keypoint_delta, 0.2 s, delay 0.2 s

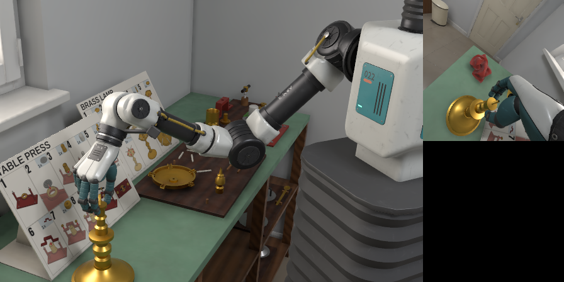R -219 623 994, 0 100 1, -46 1 -89, 31, tips 15 24 124, 24 70 126, 7 70 125, -10 40 66, -22 39 59. Base. Camera 834, 2 41 91, 100 -5 0

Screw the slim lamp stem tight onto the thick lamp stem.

R497500501465500503538499495t500500500i500500500m500500500r500500500l501500500 B500500500
